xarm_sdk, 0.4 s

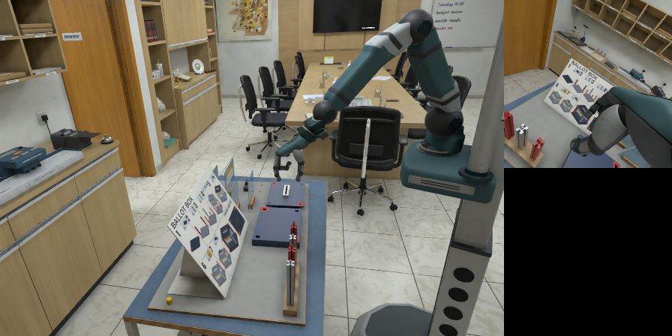R 443 409 331, -10 21 -97, 89 46 1, 30, tips 15 15 125, 15 75 126, 6 44 74. Base. Camera -14 1274 807, 52 -75 -41, -83 -55 -4
arm.set_servo_cartesian([442.5, 408.7, 330.9, 179.3, -13.3, 117.6])
arm.set_gripper_position(265)
arm.move_thumb(15.5, 14.5, 124.6)
arm.move_index(15.4, 75.1, 125.7)
arm.move_middle(5.7, 43.7, 74.4)
base.move(0.0, 0.0, 0.0)

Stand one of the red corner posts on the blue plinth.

arm.set_servo_cartesian([409.8, 437.1, 246.4, 179.7, -19.8, 114.3])
arm.set_gripper_position(202)
arm.move_thumb(15.4, 19.5, 124.5)
arm.move_index(15.6, 70.0, 125.0)
arm.move_middle(6.7, 43.7, 74.4)
base.move(-0.1, 0.0, 0.0)
